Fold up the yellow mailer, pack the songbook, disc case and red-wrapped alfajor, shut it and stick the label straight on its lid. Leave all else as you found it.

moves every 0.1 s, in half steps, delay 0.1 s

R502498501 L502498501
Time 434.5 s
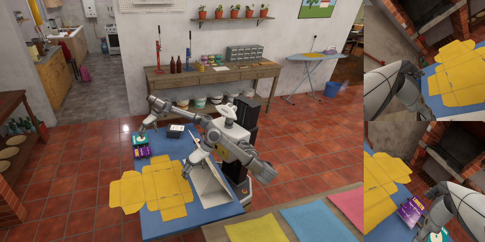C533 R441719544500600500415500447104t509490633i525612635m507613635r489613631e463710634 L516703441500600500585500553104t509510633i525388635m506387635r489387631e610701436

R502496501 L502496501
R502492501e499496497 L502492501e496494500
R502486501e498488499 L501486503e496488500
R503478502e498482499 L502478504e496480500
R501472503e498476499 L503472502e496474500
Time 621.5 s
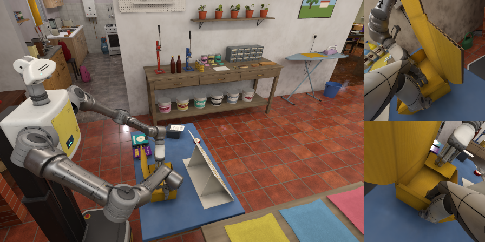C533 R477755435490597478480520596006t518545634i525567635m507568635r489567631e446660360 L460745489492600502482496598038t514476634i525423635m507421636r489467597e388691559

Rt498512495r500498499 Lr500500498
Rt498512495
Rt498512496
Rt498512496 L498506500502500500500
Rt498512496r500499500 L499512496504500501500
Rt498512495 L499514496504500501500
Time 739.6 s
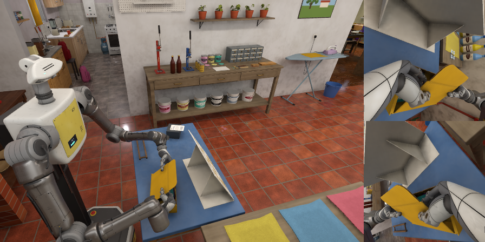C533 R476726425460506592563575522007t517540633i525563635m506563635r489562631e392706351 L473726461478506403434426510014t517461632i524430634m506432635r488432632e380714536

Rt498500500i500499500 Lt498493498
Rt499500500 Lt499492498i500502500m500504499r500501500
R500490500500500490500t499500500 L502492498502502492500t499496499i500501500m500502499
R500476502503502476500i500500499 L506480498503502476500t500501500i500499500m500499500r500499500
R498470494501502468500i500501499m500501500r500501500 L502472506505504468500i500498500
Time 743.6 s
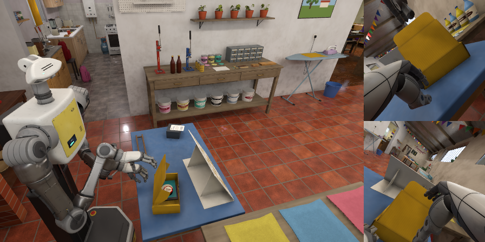C533 R450701444540592504591460508104t509490633i525612635m507613635r489613632e374720381 L438749462541591500409541499024t515469634i525429635m507429635r489429632e324718512

L500498500
hold
hold
R540508501500500502500e553486477 L509504474e532508505
R580516502500502504500e583478476 L519508447e566516506
R596522503500502510500e584474488 L528510433e584516502
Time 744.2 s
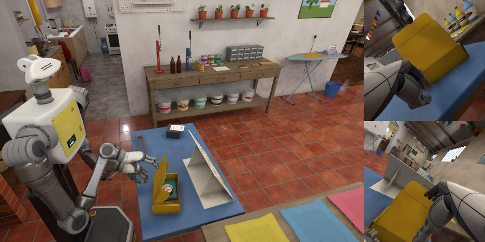C533 R458703444539592503592461507104t509490633i525612635m507613635r489613632e383717378 L440749456541591501409541499024t515469634i525429635m507429635r489429632e331720513

R586526506500500516500e580470488 L526510433e582512496
R574530506500500518500e570470492 L522510435500502500500e565508478
R566536506500500516500e552478501 L522508439e545504461
R562544504500500516500 L525504457e535502465
R558552506500500516500 L525500479
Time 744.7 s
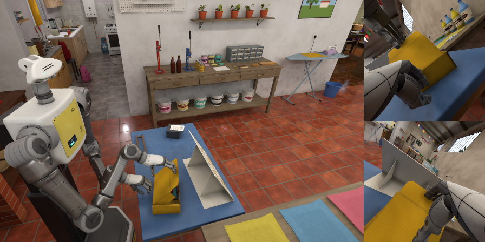C533 R476711445525597502596474507104t509490633i525612635m507612636r489613632e397712377 L447752441541591501409541499024t515469634i525429635m507429635r489429632e344722508

R554558505500500516500 L516500494
R546562505500500518500 L506498500
R538566505498500518500e526486503
R530570503498500516500e536478489
R526568501500500518500e532480493
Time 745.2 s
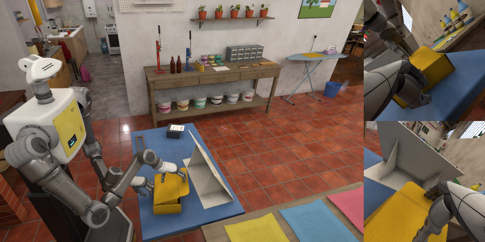C533 R489730446508600500599492508104t509490633i525612635m507612635r489613632e406707379 L450752440541591500409541500024t515469634i525429635m507430635r489429632e348722505

R522564501499500522500e526486509 Lm499500501
R514546502499500528500e532482519
R506528502499500532500e544472515
R506518502497498530500m500501500e546468509
R510520502497498524500e542470509 L498500500m501500500
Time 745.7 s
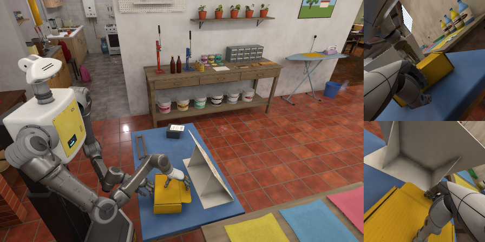C533 R493741446483599499598517508104t509490633i525613635m506615635r489613632e416701382 L450752440541591500409541500024t515470634i525429635m506429636r489429632e348722505

R512518500497500528500e541468521
R512516500497500536500m500498501e545464533
R510512502497500538500m500497501
R504510502499500534500
R494506500499500526500
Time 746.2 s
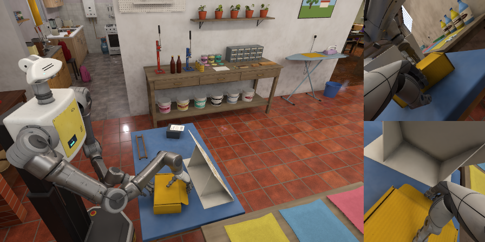C533 R495744447456590497590544507104t509490633i525613634m506613635r489613632e426692389 L450752440541591500409541500024t515470634i525429635m507430636r489429632e348722505

R486502498500500516500
R478500499500500508500i500499500e502498496 Lm500499499
R472496497500500502500e496502482
R468492497500500496500i500497501m501496501e493506468 Lm499497500
R466488497500500492500i500495502m500493502e487512466
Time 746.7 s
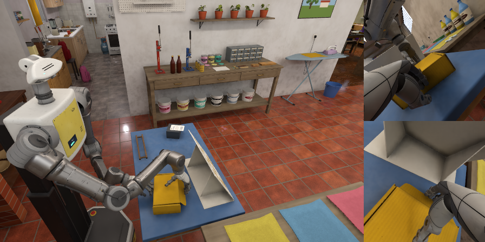C533 R490743446452588497588548507104t509490633i525615634m507617634r489614631e426692386 L449752440541591500409541500023t515470634i525429635m507433634r489429632e348722505

R466484499500500488500i500493502m500492502r500499500 Lm500495502
R468482499500500484500i500491503m500491502 Lm500494502
R468478499503500480500i500490503m500490502 Lm500493502
R468474497503500478500i500489503m500490501
R470470499501500480500i499488503m500490501 Lm500492502
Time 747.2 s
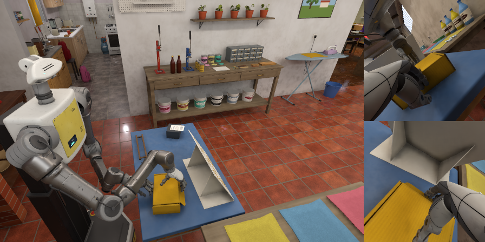C533 R485738446469595498595531507104t509490633i525612635m507615635r489613631e419697378 L449752440541591500409541500023t515470634i525429635m506432634r489429632e348722505

R478470499500500484500 Lm500492502
R498470502500500488500i499491502 Lm500492502
R522468503500500490500i500502500 Lm500495501
R538464503500500484500i500509498m499500500
R538464503503500476500i500509498m499503500e506496502 Lm500502500
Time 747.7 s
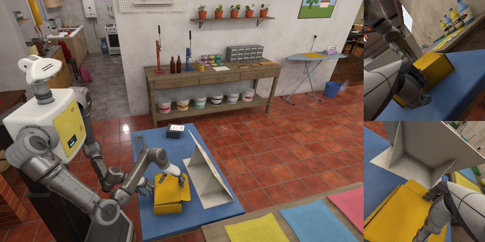C533 R487730446482598499598518507100t509490633i525607637m507606636r489613631e419697376 L450752440541591500409541500027t515470634i525429635m506425636r489429632e348722505

R524458503503500474500i500505498m499504499e496502498
R506454502503500474500m500505499 Lm500503499
R482464500503500470500i500502499 Lm500503499
R462480497503500466500m501503500
R450488495501500464500
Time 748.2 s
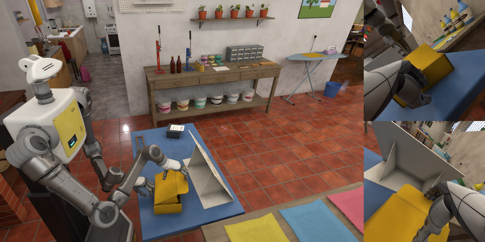C533 R489721446509600501599491508104t509490633i524612635m506612635r489613631e414700372 L450752440541591500409541500025t515470634i525429635m506429635r489429632e348722505

R452488497503500466500
R468492499503500478500
hold
hold
hold
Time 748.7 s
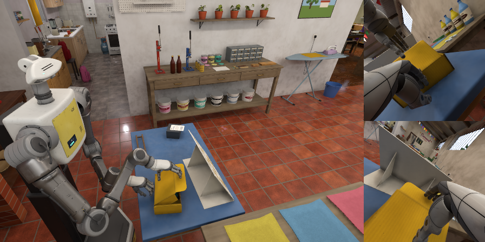C533 R483719445525597502597475507104t509490633i524612635m507613635r489613631e407705368 L450752440541591500409541500024t515470634i525429635m506429635r489429632e348722505

hold
hold
R494496502
L496498500
hold
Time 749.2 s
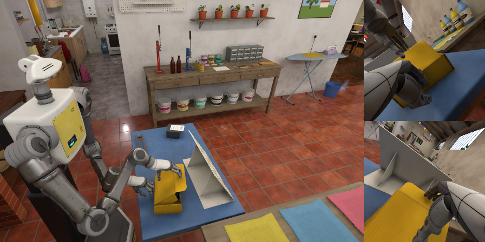C533 R482719446525597502597475507104t509490633i524612635m507613635r489613631e407705368 L449752440541591500409541500024t515470634i525429635m506429635r489429632e348722505

hold
hold
R510500502500498504500 L506498498500498500500
R522504505498496508500 L510498498500496500500
R528520505498496512500 L508500498
R528538503500498512500e518490506
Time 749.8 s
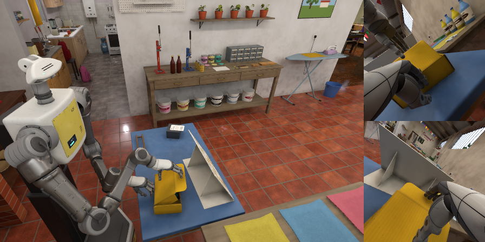C533 R485720446521598502597479509104t509490633i524612635m507613635r489613631e410703370 L451752439541591501409541498024t515470634i525429635m506430635r489429632e349722504

R526548503500500514500e516492508
R524550503498500518500e518492514
R522546503497500526500e525486521
R518542502497500532500 Lm501499500
R514546502497500534500m499500500
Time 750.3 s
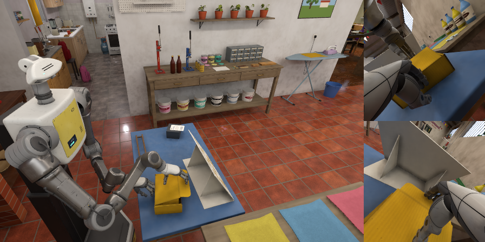C533 R492733447502600500599498510104t509490633i524612635m507613635r489613631e416700374 L451752439541591501409541498024t515470634i525429635m506430635r489429632e349722504

R512546502497500532500
R512536500497500524500
R512522500497500520500m500499500
R514514500497500526500 Lm499499501
R512510502497502532500
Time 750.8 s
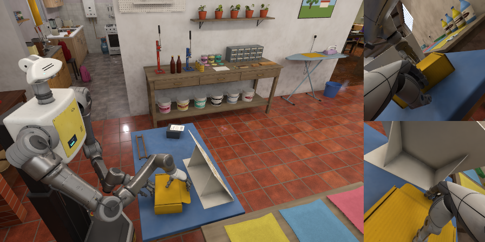C533 R494742447479598498597521510104t509490633i524612635m506613635r489613631e421697380 L451752439541591501409541498024t515470634i525429635m507430635r489429632e349722504

R510506504497502534500 L500498502
R506506502497500532500
R498504500497498524500
R488502498498500516500i501500500 Lm500499500
R478498497
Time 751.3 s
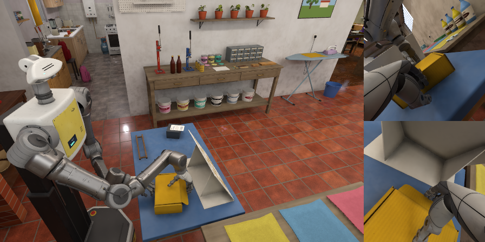C533 R496744447452587495587548509104t509490633i525613634m506613635r489613631e430688389 L451752439541591501409541498024t515470634i525429635m506430636r489429632e349722504

R472494497500500500500
R468490497500500494500i500497501 Lm501498500
R466486497500500492500m500494501
R468484497502500486500i500495502m500493502 Lm501497500
R468484497502500482500i499493502e477520465 Lm500495501
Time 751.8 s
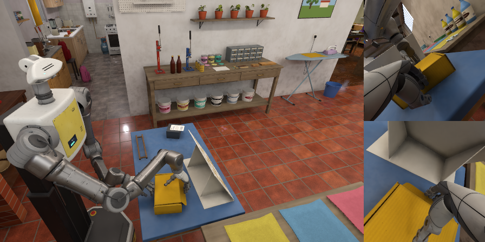C533 R490742446455589496589545509104t509490633i525616633m506617634r489614631e425693384 L451752439541591501409541498023t515470634i525429635m507432634r489429632e349722504

R468478499503500480500i499491502m500492502
R470472497503500480500i499490503m500490502 Lm500494502
R472472499500500482500i500490503 Lm500493502
R478472499500500484500i500489503m500491501 Lm500493502
R500470502500500486500i500491502m500492500 Lm500493502
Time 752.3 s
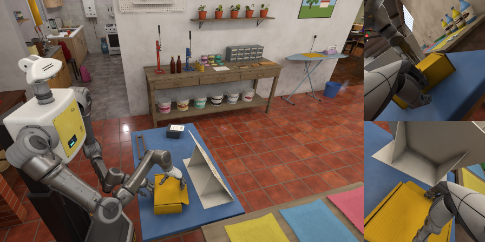C533 R484735446473596497596527509104t509490633i525608636m506612636r489613631e419698376 L451752439541591501409541498024t515470634i525429635m507431635r489429632e349722504

R522466503502500488500i500501500 Lm500495501
R536464503502500484500i500508498m501500500
R538462503503500476500i500509498m500504500 Lm500501500
R524458503503500474500m500506500
R506456502503500474500i500503499m500506499 Lm500502499
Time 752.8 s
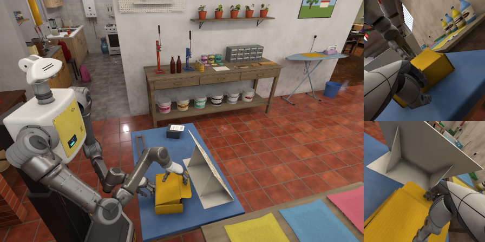C533 R492727447490599499599510510103t509490633i525611635m507608636r489613631e421696375 L451752439541591501409541498026t515470634i525429635m507426636r489429632e349722504

R482466500503500470500 Lm500502499
R462478497503500466500 Lm500502499
R450486495503500464500e453528465
R452488497503500468500 Lm500501500
R468494499503500480500
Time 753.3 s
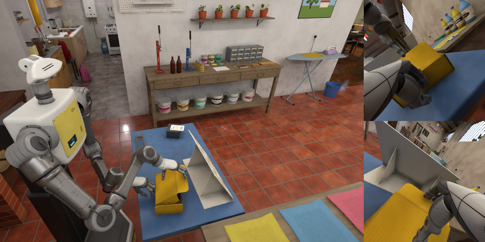C533 R487720446516599502598484509104t509490633i525609636m507613635r489613631e413700369 L451752439541591501409541498025t515470634i525429635m507429635r489429632e349722504

hold
hold
R498498502
hold
hold
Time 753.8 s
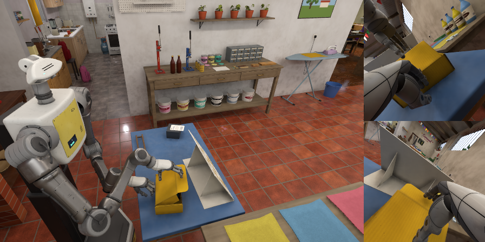C533 R484719446524597503597476509104t509490633i525609636m507613635r489613631e409703367 L451752439541591501409541498024t515470634i525429635m507429635r489429632e349722504

R512506502500498504500 L504498500
R526516503498498510500 L510498498500498500500
R532530503498500512500 L510498498
R528538505500500512500
R522542503500500516500
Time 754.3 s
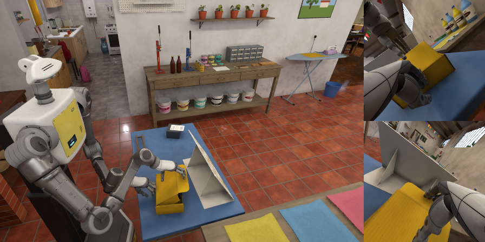C533 R489724446517598502598483510104t509490633i525609636m507613635r489613631e413701369 L453752439541591502409541497024t515470634i525429635m507430635r489429632e350722502

R520542503497500520500
R518542502497500526500i501505498e530482519
R516540502497500532500 L498500502
R516548502495500534500
R514554502495500536500i500505498
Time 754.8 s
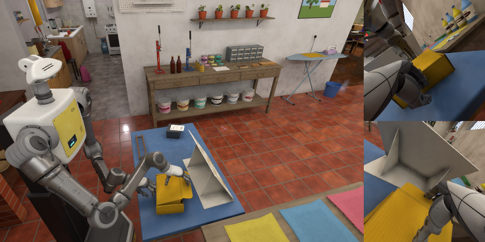C533 R494736447494600500599506510104t509490633i525610636m507613635r489613631e419697375 L453752439541591502409541497024t515470634i525429635m507430635r489429632e350722503

R512540502497500536500i500506498
R510520502497500534500
R504506502497500522500i500505498
Ri500501500
Ri500498501m499499501
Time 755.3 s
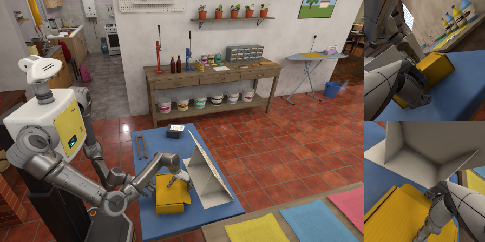C533 R496743447467594497594533510104t509490633i525614634m507614635r489613631e426692382 L453752439541591502409541497024t515470634i525429635m507430635r489429632e350722503

Rm499498501
R498500500
R502500500500498504500 L502498498
R506500502500498506500 L506498496500498498500
R510502502500498510500m500498501 L508498498
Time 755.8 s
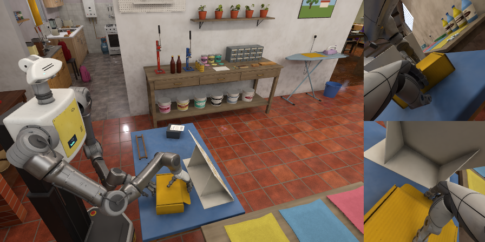C533 R496743447466594496594534511104t509490633i525612635m506613635r489613631e427691383 L453752439541591502409541497024t515470634i525429635m507431635r489429632e351722502

R512502502498500510500 L506500500
R508502500498500508500 L504500502m500497501
hold
Rm500499500 Lm500496501
hold
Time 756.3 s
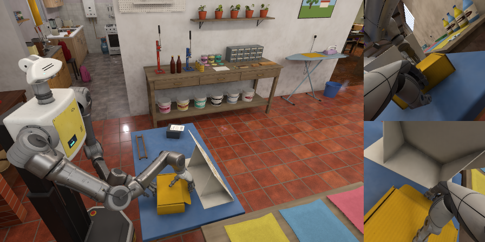C533 R498744447461592495591539511104t509490633i525612635m506612636r489613631e429689386 L454752439542591502409542496023t515470634i525429635m507431635r489429632e351722502

Rm500499500 Lm500496501
R500500500500500504500 Lm500496501
R504502502500498510500
R506504502498498512500 Lm500496501
R506502502498500512500
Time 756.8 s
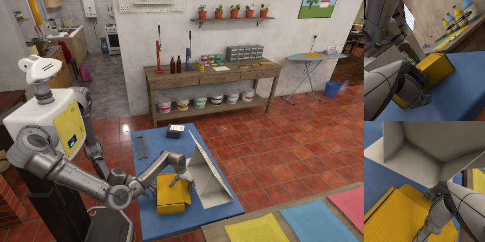C533 R499744447458590495590543512104t509490633i525612635m506612635r489613631e431687388 L454752439542591502409542496024t515470634i525429635m507430635r489429632e351722502

R502502500
hold
hold
R500502500500500504500m500501500
R502504500
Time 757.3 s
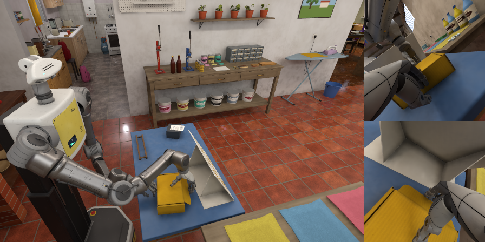C533 R499744447453588494588547511104t509490633i525612635m506612635r489613631e433685390 L454752439542591502409542496024t515470634i525429635m507429635r489429632e351722502

R496504500500500504500 Lm500496501
R486502500
R478496497
R476494497
R484494500
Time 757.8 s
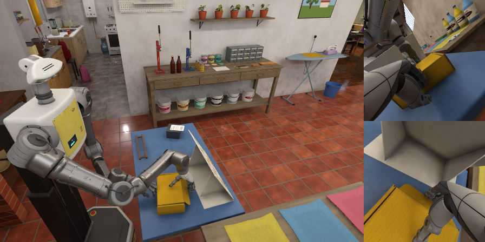C533 R497744447452588494587548511104t509490633i525614634m506616635r489613631e432686389 L454752439542591502409542496024t515470634i525429635m506429635r489429632e351722502

Rm501496501
R494500500i500497501m501495501
Rm500494501
R496500500i500496501m500493501
R502502500m500493501
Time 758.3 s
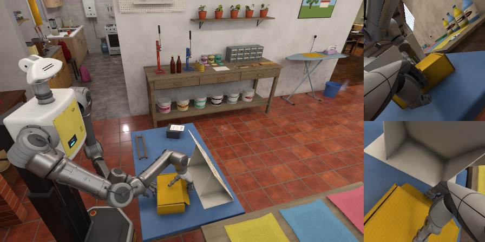C533 R496744447452588494587548511104t509490633i525614634m507615635r489613631e431687388 L454752439542591502409542496024t515470634i525429635m506430635r489429632e351722502

R510506502500498506500m500493501
R512508502
R510508502498500506500
Ri500503499
R494500500i500505498m500501500
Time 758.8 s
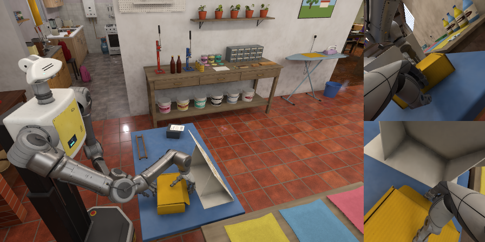C533 R499745448449586494585551511102t509490633i525607636m507609636r489613631e434684393 L454752439542591502409542496025t515470634i525429635m507429635r489429632e351722502

R484494498500500500500m500502500
R478490497500500498500i501505498
R474486497500500496500i501504498m500500501
R474486497500500496500m500499501
R482490498m500497500e494504484
